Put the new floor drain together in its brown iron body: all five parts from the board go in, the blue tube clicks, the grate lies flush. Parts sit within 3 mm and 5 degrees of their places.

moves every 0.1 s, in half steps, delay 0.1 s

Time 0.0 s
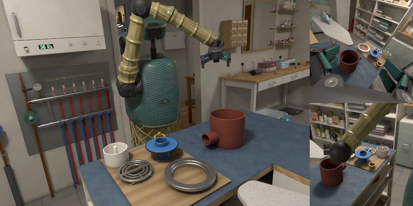C517 R575531512471540413406503533112e487452543

hold
R491502495
R477508486502500500496
R455514472506498499500
R434522460508498499491
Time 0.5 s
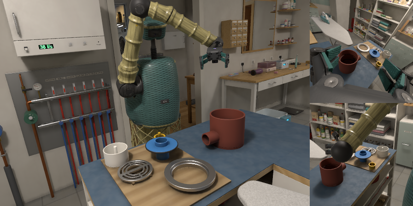C517 R572532510471541414406503533108e485452542

R419526452510498499500
R414528448512498499488
R412528449514498499500e402512442
R412530449516496498486
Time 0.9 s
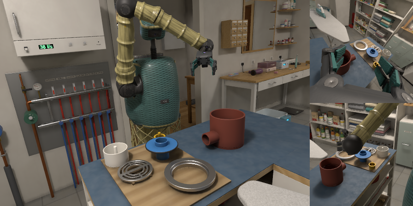C517 R555538499473548416405501531088e469452533

R412530447518496498500
R412528449518496498486
R415528450518496498500
R415530450518494498487e383540453
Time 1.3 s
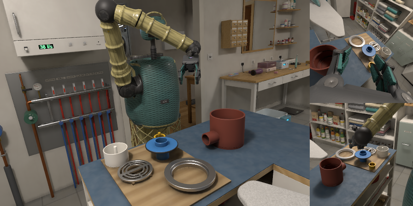C517 R535544487477559422404499528063e445457521

R412530449520494498500e377548456
R412530449520494498489e376552464
R415530450520494498500e377558472
R415528450520494496493
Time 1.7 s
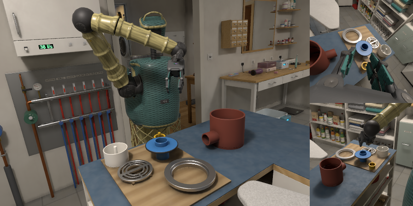C517 R516551476481570431403497523042e418467512

R414528448520494496500
R412528449518494496500
R415528450518492496500
R415528450518492496500
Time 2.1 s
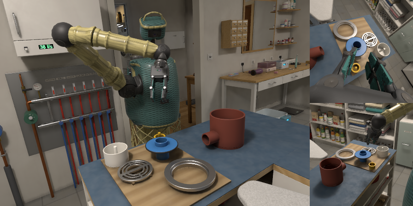C517 R497557464487580441402497517035e392481509

R414530448516494496500e400580504
R414530448516494496500e408582507
R417530450516494496500e417578514
R417532450514494497500e426576520
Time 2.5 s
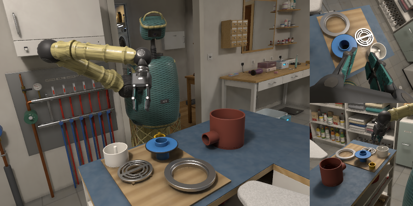C517 R478564453493587451401498511035e369499510

R417534450512494499500e432574519
R417538450510494499500
R425542455510496497500
R438544464508498497500
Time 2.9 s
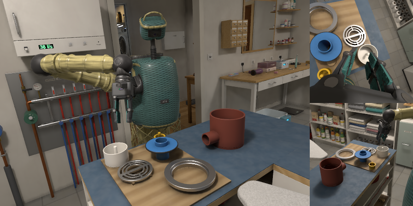C517 R460572442497591459400499506035e354515514

R457540474504498500500
R477532486
R491518495
R500506500
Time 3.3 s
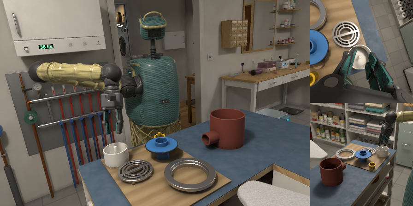C517 R451581436498593462400500505035e347525516

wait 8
R502498502
hold
hold
R502502500
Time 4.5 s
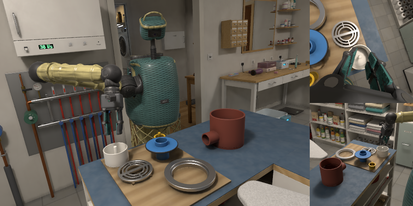C517 R451581437498592462400500505035e347525516

R499512494
R499524488
R498538484
R501546486
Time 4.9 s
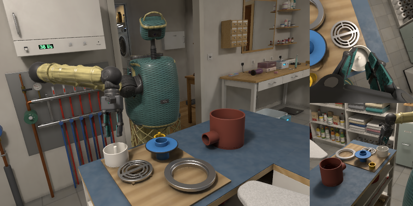C517 R451583435498592462400500505035e347525516

R501544492
R500536498
R500528502
R500522502
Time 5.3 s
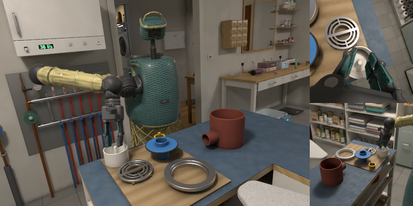C517 R451593433498593462400500505035e348527514

hold
hold
hold
R502500500500500500465
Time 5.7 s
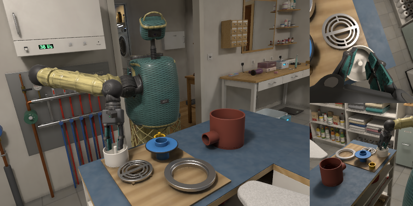C517 R451596433498592462400500505035e348528513

hold
hold
hold
hold
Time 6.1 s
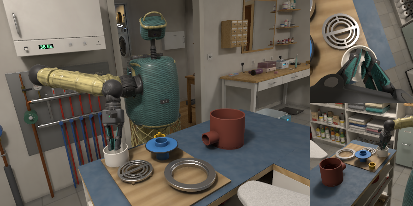C517 R451596433498593462400500505012e348528513

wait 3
R502482502
R504460502500498500500
R517436506502496500500
R535420511502492500500
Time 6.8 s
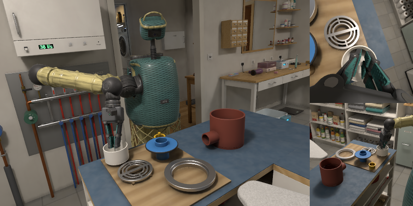C517 R451592433498593462400500505012e348527514

R558420516500490502500
R575428523500488502500e542448480
R585440526502486500500
R591452527502486500500
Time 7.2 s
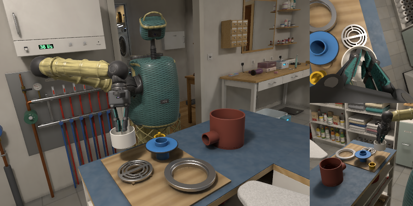C517 R463576437500593463400499498012e355517512

R595460527500484500500
R599466528500484498500
R600470530502482498500
R600476530502482500500
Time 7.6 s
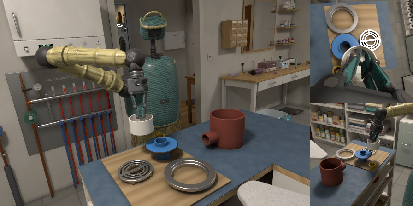C517 R483567443504593464401499486012e368505506

R599478528500482500500e567466471
R602478530500480498500
R602478530500480498500
R600478530500480498500
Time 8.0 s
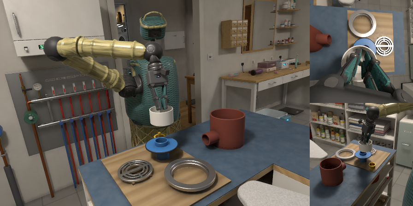C517 R505562449509593465404499473012e384496500

R602476530500482498500
R602478530500482498500
R601478528500482498500
R599480528500482498500
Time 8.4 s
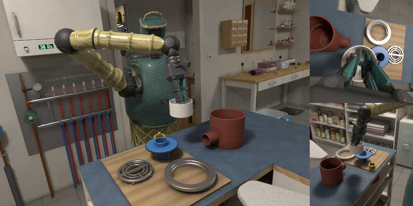C517 R527557456514593467409499459012e401489496

R600480530498484498500e579486484
R602482530498486498500
R602486530498486498500
R599490528498488498500
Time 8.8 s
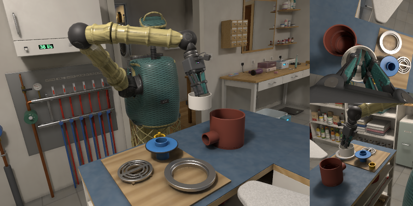C517 R549553463518593468414500449012e419485493

R589500527500490498500
R575512523500492498500
R546522514
R519524504
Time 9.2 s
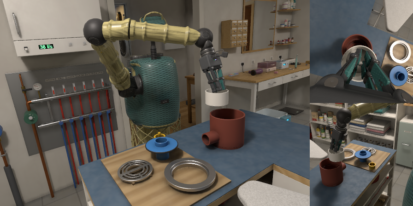C517 R570554469521593469419500442012e439483491

R504514502
hold
hold
hold
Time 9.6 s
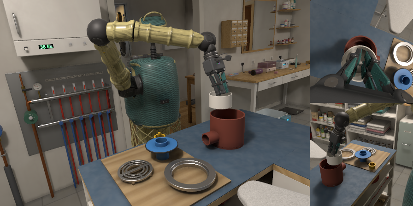C517 R571556469522593469419500442012e440483490

hold
hold
hold
R509508487
R517518472
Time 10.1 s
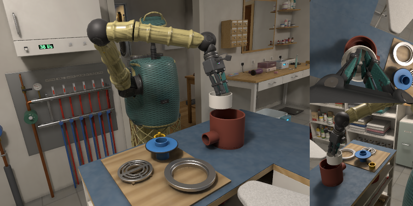C517 R571556469522593469419500442012e440483490

R522542462
R522564464
R514580479
R505590493
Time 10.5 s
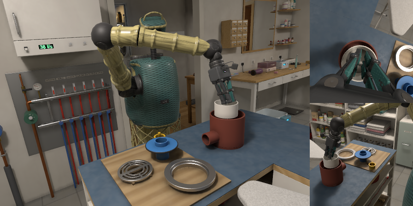C517 R576570461522593469418500442012e446490485

R500592502
R498588502
R500574502
R500554502
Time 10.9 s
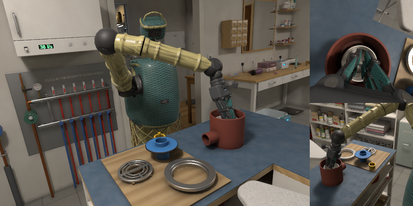C517 R576587461522593469418500442012e449494482

R500536502
R498524502
R500518500
R500514500
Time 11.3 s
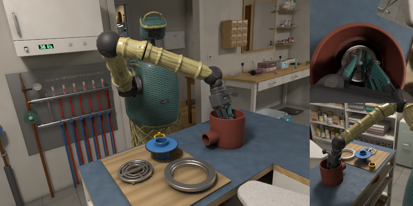C517 R576595461522593469419500442012e451497480

R500508500e499510494
hold
hold
R500502500500500500514
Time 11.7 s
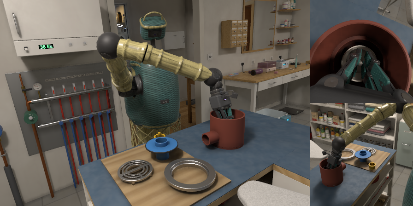C517 R576596461522593469419500442012e451499479

hold
hold
hold
hold
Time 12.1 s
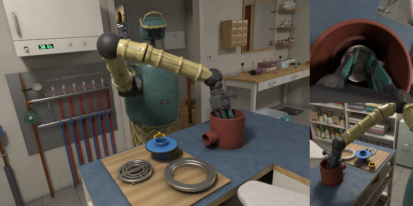C517 R576596461522593469419500442026e451499479

hold
R500484500
R500464500
R500438502
R500420502
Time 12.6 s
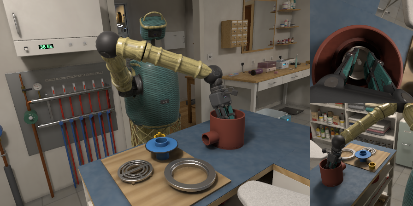C517 R576591461522593469418500442026e450498480

R498406500
R487404495500502500506
R454426485500506500500
R419458474500510500519
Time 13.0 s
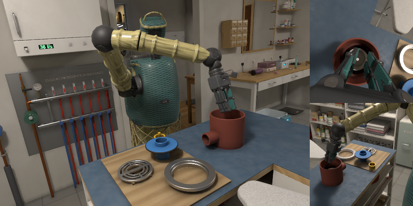C517 R573571460522592469418500443031e445491484

R398484468500512500500
R396496468500514500517
R398504470500514502500
R398506468500516502516
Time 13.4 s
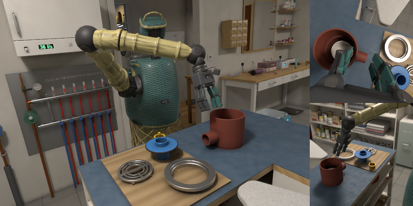C517 R552568454519592467413501451061e426489487

R396508468498518500500e415514513
R396510468498518500506
R398512470498516502500
R400514470500516502500
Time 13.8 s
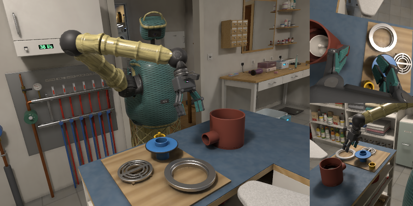C517 R529570446515592464407500462078e407492490

R400516470500516500500
R400520468498514500500
R413528473498510500500
R430534479498508502500
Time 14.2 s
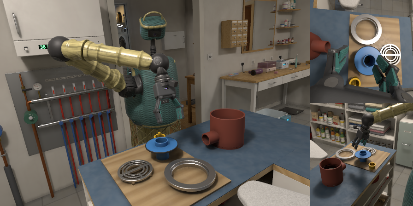C517 R507574439512592461404501472078e390497495

R457532488500506502500
R479528494e484520498
R496516498
hold
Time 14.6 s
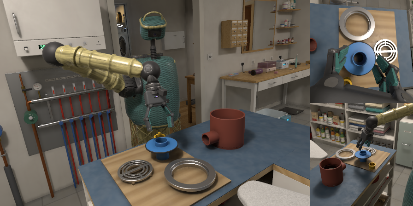C517 R499581437510592461403500475078e381503496

hold
hold
R500498500
hold
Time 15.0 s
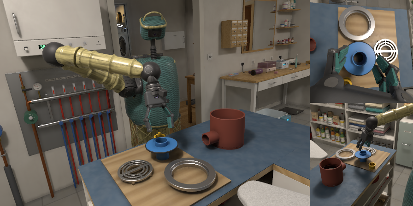C517 R499581437510592461403500475078e382503496

hold
hold
R503516494
R503534486
R503546486
